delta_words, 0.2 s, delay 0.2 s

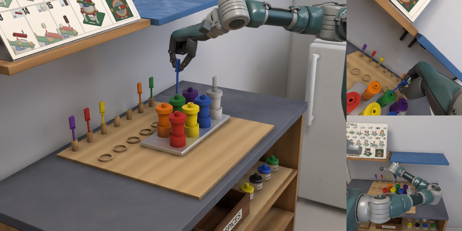R 4 397 1325, -24 96 17, -82 -29 50, 0, tips 15 37 124, 16 56 125, 7 45 63, -10 43 56, -22 41 51. Base. Camera 613, -1 38 92, 100 2 0

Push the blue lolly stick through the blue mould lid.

R right 54 up 7 away 25 tipnear 2 tipright 3t501509497i501494498r500500500l500500500 B500500500
